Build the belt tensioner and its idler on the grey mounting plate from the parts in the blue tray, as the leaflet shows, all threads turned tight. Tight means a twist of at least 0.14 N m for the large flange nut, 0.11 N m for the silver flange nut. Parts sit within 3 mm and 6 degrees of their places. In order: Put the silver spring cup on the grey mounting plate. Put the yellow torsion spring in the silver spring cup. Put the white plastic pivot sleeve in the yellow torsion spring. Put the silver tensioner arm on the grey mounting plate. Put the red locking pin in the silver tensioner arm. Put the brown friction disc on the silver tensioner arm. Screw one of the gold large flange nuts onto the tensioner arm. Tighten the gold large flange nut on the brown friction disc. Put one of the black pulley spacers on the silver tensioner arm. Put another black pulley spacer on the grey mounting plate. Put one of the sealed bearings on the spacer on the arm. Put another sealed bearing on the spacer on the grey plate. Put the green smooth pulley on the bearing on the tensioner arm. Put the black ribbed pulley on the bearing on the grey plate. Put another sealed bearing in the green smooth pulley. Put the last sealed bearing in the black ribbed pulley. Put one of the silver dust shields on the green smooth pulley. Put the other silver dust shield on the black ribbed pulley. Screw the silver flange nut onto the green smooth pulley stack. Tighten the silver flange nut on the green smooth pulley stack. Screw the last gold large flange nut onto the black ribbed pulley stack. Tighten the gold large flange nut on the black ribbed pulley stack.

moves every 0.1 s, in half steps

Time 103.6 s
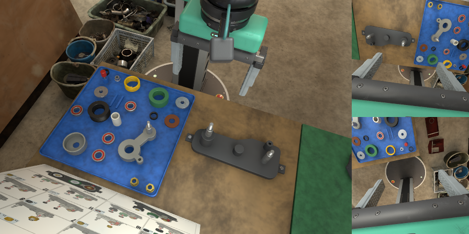C558 R452581390500600499407501537110e372540437 L518586323500600500407500536110e608543345

R502498502 L502498502
B500500494
B500500481
B500500469
B500500468
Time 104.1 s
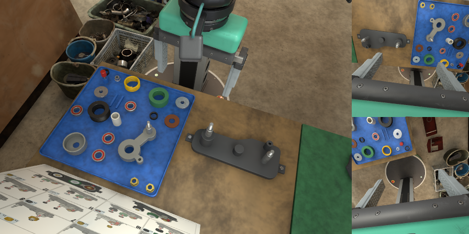C558 R447581394500600499409500542110e371540444 L509586323500600500409500542110e602543341

R497500503 L497498503 B500500478
hold
hold
R502498502 L502500500500498500460
R488498510 L487500501500492500460
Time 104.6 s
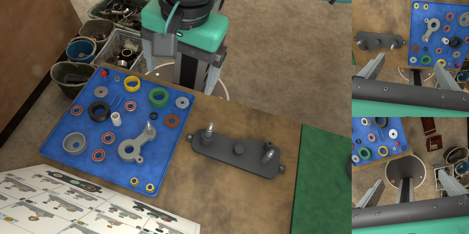C558 R445581397500600499410500545110e369540450 L505586323500600500410500543089e596542338

R469498518 L470504504500486500468
R444500531 L444524504500478500500
R423500542 L421546503500472500500
R409500547e464536598 L411562503500468500500
R405498548 L411570503498466500500
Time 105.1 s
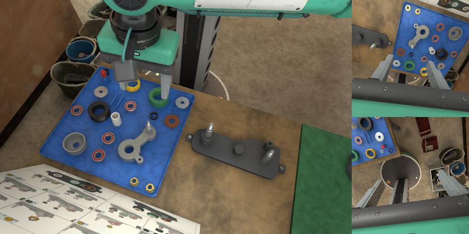C558 R426581406501600499411501545110e362547467 L487597324501600501402501521067e582544334

R407498551 L414572501498466502500e413518487
R407498551 L414574499500466502500e412520491
R407498549 L416576500500464502500
R409498547 L418578502500462502500
R416498545 L418578500500462502500
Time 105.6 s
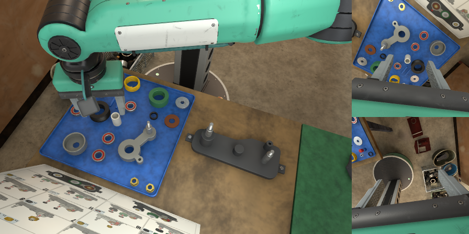C558 R401581418501600499410501545110e358559492 L464617324501600501401501488067e559550332

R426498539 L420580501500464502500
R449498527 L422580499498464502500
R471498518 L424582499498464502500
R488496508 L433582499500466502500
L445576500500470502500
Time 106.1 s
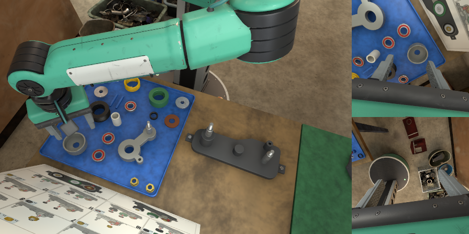C558 R390581424500600499410501545110e359564503 L444639323501600501410501457067e536562334

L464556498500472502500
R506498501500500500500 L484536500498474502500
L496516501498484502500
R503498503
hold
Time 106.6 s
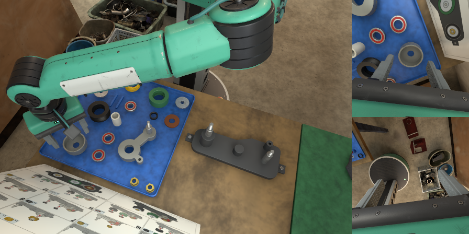C558 R390581424500600499410501545110e359564503 L440646323500600500417500444067e530568336

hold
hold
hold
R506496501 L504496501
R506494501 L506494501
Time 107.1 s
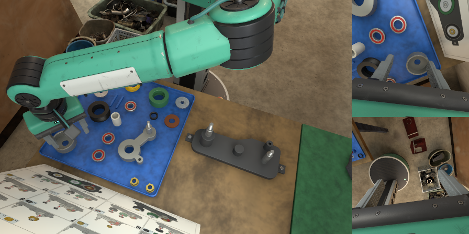C558 R391581424501600499411501545110e359564503 L440646323500600500417500444067e530568336

hold
hold
hold
L495492503500498500500
L487488503
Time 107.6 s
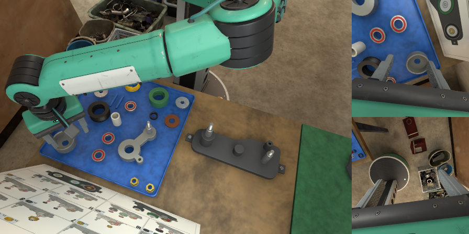C558 R391581424500600499411501545110e359564503 L439645324500600500417500444067e530567336

L472500506500496500500
L463518508500494500500
L472526508500494500500
L487522503500494500500
L500510500
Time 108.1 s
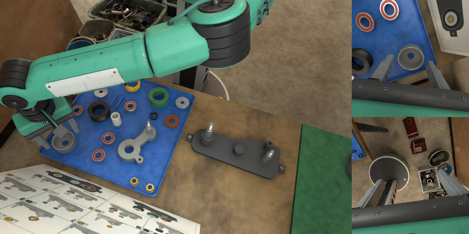C558 R390581424501600499411501545110e359564503 L433649325501600500420501440067e522571339

L504502501
hold
hold
L500506502e495502505
L500512502e488506506
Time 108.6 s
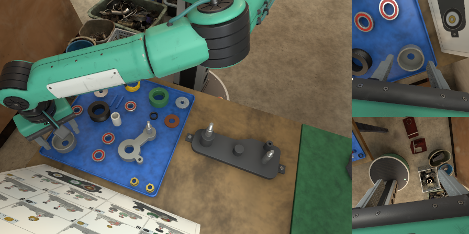C558 R391581424501600499411501545110e359564503 L433650325500600500420500440067e522571339

L502518500
L504520501500500502500
L504516501
L502510500
L502504500
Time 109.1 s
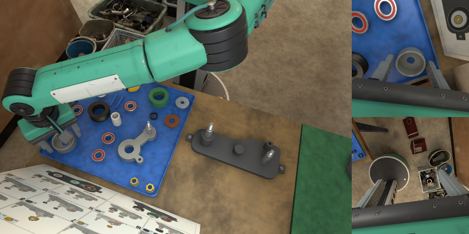C558 R391581424500600499411501545110e359564503 L432655325500600500420500440067e521574339

hold
L504498501500500500460
L502498500500500500460
L502498500500500500460
L502498500500500500490
L504498501500500500490
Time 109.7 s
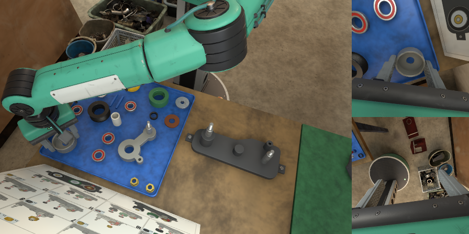C558 R391581424501600499411501545110e359564503 L433655325500600500420500440056e521574339

L503498503500500500490
hold
hold
L502498500
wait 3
L504482501
L508466502
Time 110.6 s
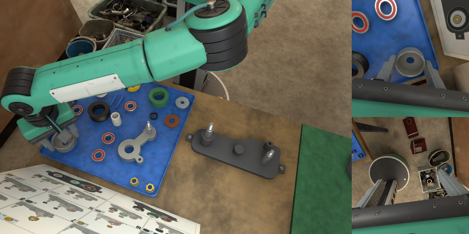C558 R391581424501600499411501545110e359564503 L433653325500600500420500440056e521573339

L531446499
L558436497500502500500
L584436492
L598446493500502500500
R504498501 L606454493
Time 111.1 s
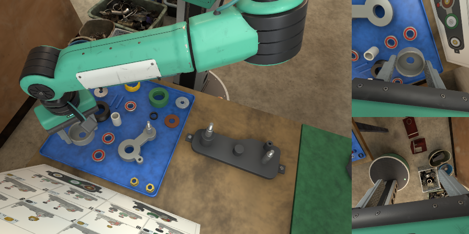C558 R391581424501600499410501545110e359564503 L451639323499600499419499441056e539562333

L608460493500502500500e600464481
L608464491e601468488
L610466492502502498500e602478492
L612470492502504498500e601482498
L613472490
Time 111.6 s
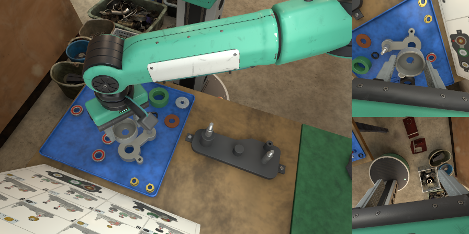C558 R391581424501600499411501545110e359564503 L479630321499600500418499443056e567554330

L615476491500502498500
L614478493500502498500
L612478492
L613480490500502500500e603498525
L615484491500504500500e602500531
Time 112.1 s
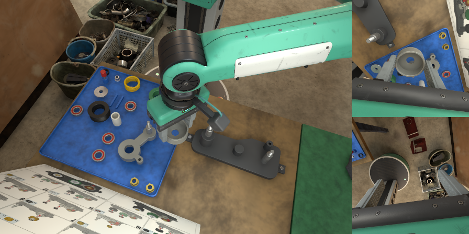C558 R391581424501600499411501545110e359564503 L508625318499600500417499445056e596553334

L614486493
L614486493500502498500
L615488491500502498500
L613492490500502498500
L612496492500502498500e585522552
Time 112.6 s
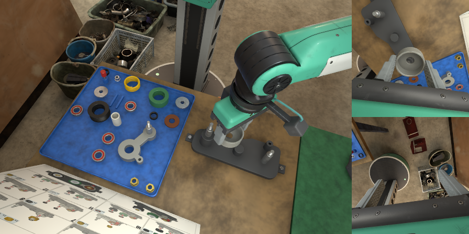C558 R391581424501600499411501545110e359564503 L538622316500600500416500446056e623557346

L612502492500502498500e583524558
Re500494500 L610508492500502500500e573534557
L602518494e564540553
L585526494500502500500e551534546
L554530498500502498500e527520526
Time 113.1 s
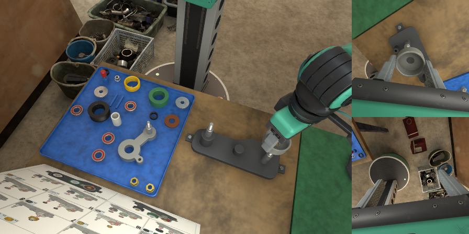C558 R391580424500600499411501545110e359564503 L564627314499600500415499448056e642566361

L525526499
L506514499
hold
hold
hold
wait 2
